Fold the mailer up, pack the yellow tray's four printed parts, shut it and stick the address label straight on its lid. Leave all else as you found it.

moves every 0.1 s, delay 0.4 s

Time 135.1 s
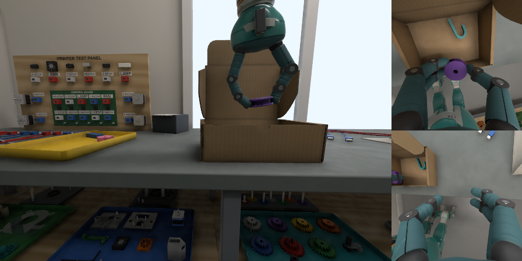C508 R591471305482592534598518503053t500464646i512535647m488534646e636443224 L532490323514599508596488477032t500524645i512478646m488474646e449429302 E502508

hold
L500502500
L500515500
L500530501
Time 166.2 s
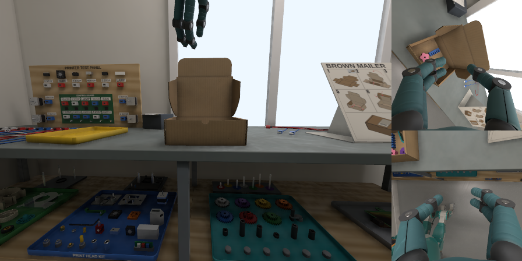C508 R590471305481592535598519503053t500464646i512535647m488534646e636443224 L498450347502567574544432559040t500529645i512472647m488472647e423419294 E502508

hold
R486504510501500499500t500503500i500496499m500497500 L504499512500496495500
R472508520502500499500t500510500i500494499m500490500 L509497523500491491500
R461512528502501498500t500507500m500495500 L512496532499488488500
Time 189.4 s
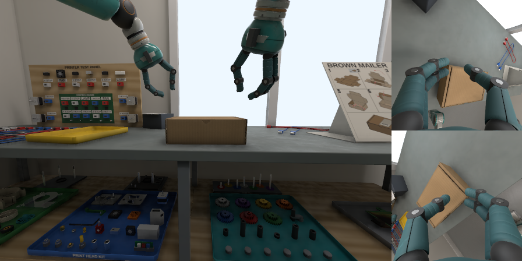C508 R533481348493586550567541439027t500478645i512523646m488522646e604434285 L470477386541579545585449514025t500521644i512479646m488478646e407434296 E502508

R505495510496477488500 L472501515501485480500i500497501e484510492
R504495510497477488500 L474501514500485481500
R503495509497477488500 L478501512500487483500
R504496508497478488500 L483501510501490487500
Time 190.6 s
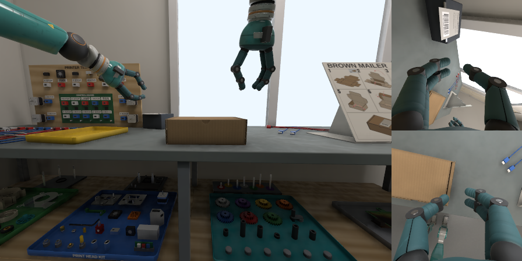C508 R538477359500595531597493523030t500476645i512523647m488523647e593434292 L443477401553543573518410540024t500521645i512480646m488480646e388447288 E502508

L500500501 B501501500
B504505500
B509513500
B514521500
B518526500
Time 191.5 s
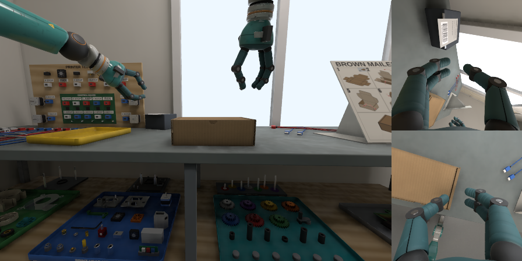C508 R538476359501595531596491528030t500476645i512523647m488523647e594433291 L444477401553543573519410540024t500521645i512480646m488480646e390447287 E502508

L502498498500500500500
L502498498
hold
hold
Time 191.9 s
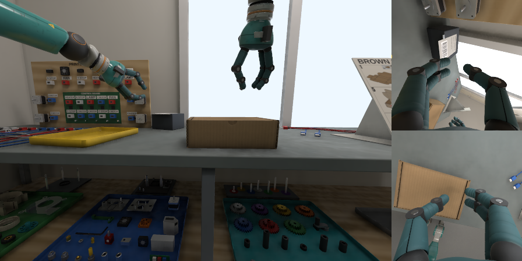C508 R538476359501595530596490528030t500476645i512523647m488523647e593432291 L444477401553543573519410540024t500521645i512480646m488480646e389447288 E502508

hold
hold
L504517501504500498500
L508535504509500496500
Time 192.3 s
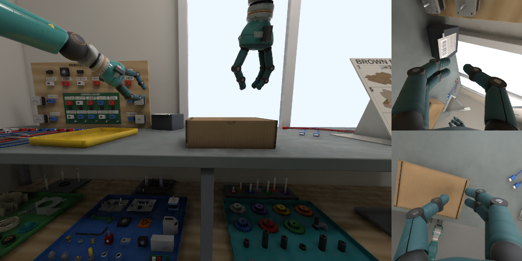C508 R538476359501595530596490528030t500476645i512523647m488523647e592433292 L444477401553543573518410540024t500521645i512480646m488480646e389447288 E502508

L510545506511500495500
L511543508512500494500
L512534516510500495500
L512523525508500496500
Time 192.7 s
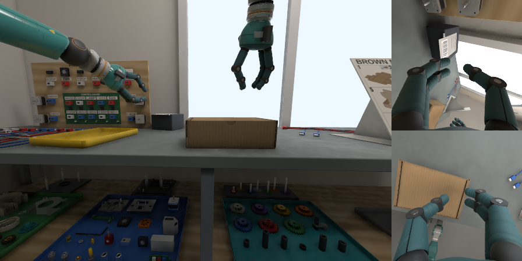C508 R538476359501595531596490528030t500476645i512523647m488523647e592433292 L445482402554539575517408536024t500521645i512480646m488480646e388449289 E502508

L512512525
L509506520
L505499511
hold
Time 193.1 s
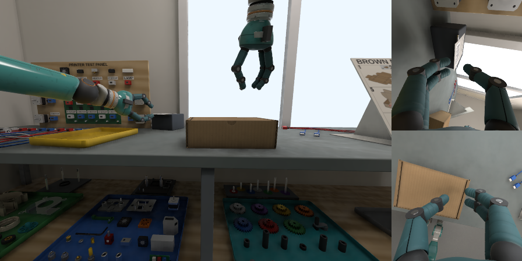C508 R538476359501595531596490528030t500476645i512523647m488523647e593433292 L450497408556523579510403521024t500521645i512480646m488480646e389472291 E502508

hold
L500499500
hold
hold
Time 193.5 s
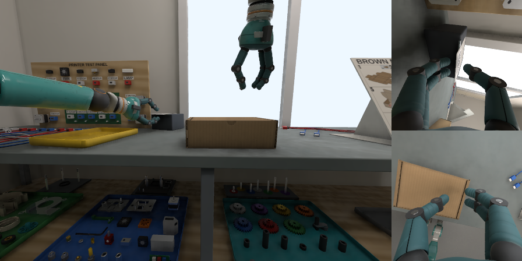C508 R538476359501595530596490528030t500476645i512523647m488523647e592432292 L453500415557521580509402519024t500521645i512480646m488480646e399482297 E502508

hold
L501499499
hold
L500500500
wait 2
Lt500496500i500505500m500504500
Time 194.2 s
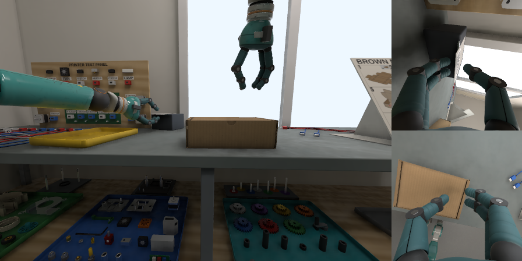C508 R538476359501595530596490528030t500476645i512523647m488523647e592433292 L453499414557521580509402519024t500521645i512480646m488480646e398481297 E502508

hold
Lt500496500m500504500
Lt500496500i500505500m500504500
Lt500496500i500505500m500504500
Lt500496500i500505500m500504500
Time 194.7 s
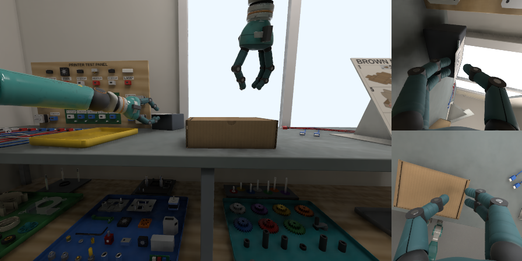C508 R538476359501595530596490528030t500476645i512523647m488523647e592433292 L453499414557521580509402519021t500520645i512482647m488482646e398481297 E502508

Lt500496500i500505500m500504500
Lt500496500i500505500m500504500
Lt500496500i500505500m500504500
Lt500496500i500505500m500504500
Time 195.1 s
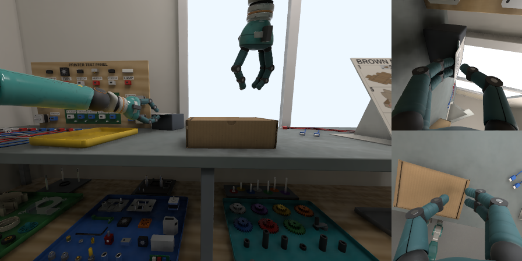C508 R538476359501595530596490528030t500476645i512523647m488523647e592433292 L453499414557521580509402519011t500515645i512488647m488486646e398481297 E502508

Lt500496500m500505500
Lt500496500
Lt500499499i500502499m500501499
Lt500498499i500503499
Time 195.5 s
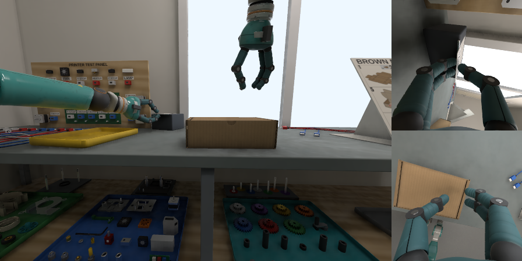C508 R538476359501595530596490528030t500476645i512523647m488523647e592433292 L453499414557521580509402519001t500510645i512493647m488491646e398481297 E502508

Lt500496498i500505498m500503499
hold
hold
L500499499i500504499m500502499
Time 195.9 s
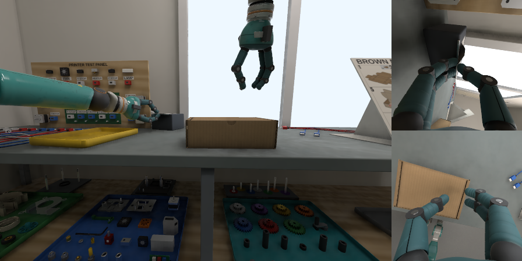C508 R538476359501595530596490528030t500476645i512523647m488523647e592433292 L453499414557521580509402519000t500509645i512494647m488493647e398481297 E502508

L499498497
L498496496
L497495494
L496490492
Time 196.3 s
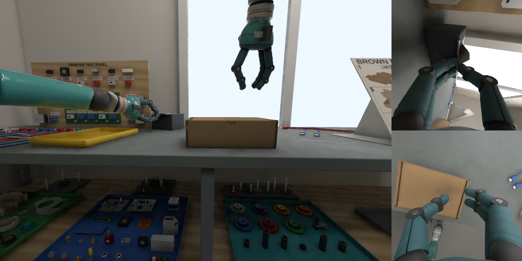C508 R538476359501595530596490528030t500476645i512523647m488523647e592433292 L453499414557521580509402519000t500508645i512495647m488493647e398481297 E502508

L496486491
L496480491497500501500
L496476490495500503500
L496474491494500503500
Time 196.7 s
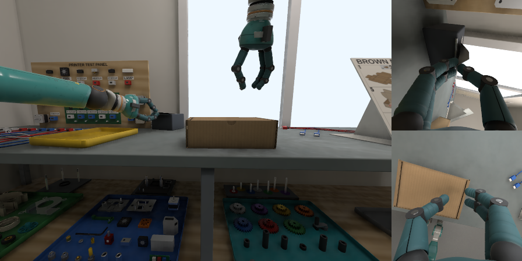C508 R538476359501595530596490528030t500476645i512523647m488523647e592433292 L452498412557521580509402519000t500508645i512495647m488493646e396480296 E502508

L496479492494500503500
L497488496496500502500
L499496499
L500500500
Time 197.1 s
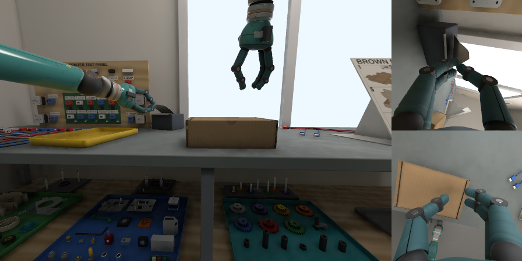C508 R538476359501595530596490528030t500476645i512523647m488523647e592433292 L451488408556526579511403523000t500508645i512495647m488493646e391468293 E502508

hold
L502500499
L507499495499498500500
L513497490499497501500
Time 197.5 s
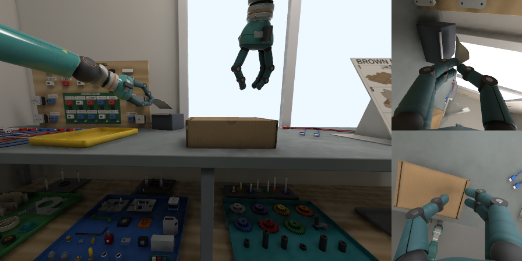C508 R538476359501595530596490528030t500476645i512523647m488523647e592433292 L450484407555531578513405528000t500508645i512495647m488493646e391459292 E502508

L516496487499496501500
L515497487498496500500
L515497487498496500500
L516499485497495501500
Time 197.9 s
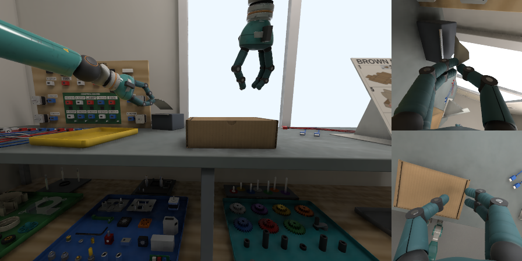C508 R538476359501595530596490528030t500476645i512523647m488523647e593433292 L452484405554531578513405529000t500508645i512495647m488493646e391456292 E502508

L516497484498494501500e529455497
L516496485498494502500e527464496
L517498485497494502500e528469496
L521496483497494501500e527472495
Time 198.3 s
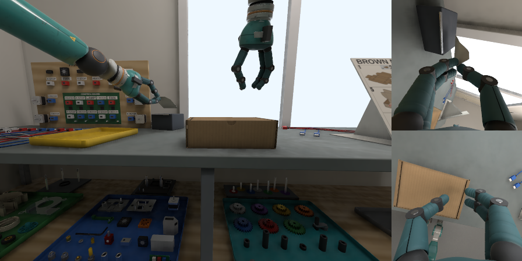C508 R538476359501595530596490528030t500476645i512523647m488523647e592433292 L459482399549533581511406532000t500508645i512495647m488493646e396438291 E502508

L524495479497493501500e523477495
L527495477497492501500e523479495
L531496474496491501500e528478494
L539496467496490501500e532479494
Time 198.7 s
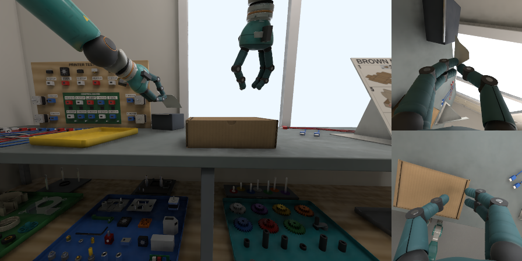C508 R538476359501595530596490528030t500476645i512523647m488523647e592432292 L467481392542536583509407536000t500508645i512495647m488493646e409421290 E502508

L544497462496491501500e529486497
L546500459497494501500e521497503
R495500502 L546503460498496500500e515508511
R484499507 L546505460499497500500e515516516
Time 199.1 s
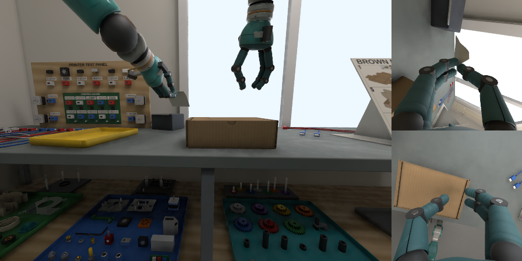C508 R538476359501595530596490528030t500476645i512523647m488523647e592432292 L479478382531540586506409540000t500508645i512495647m488493646e419412287 E502508

R474498510 L544505462499498500500e518520518
R469498511 L539504467499498500500e519521518
R470497511501500500500 L534502472e519521517
R475498510 L527502477499499500500e518517513
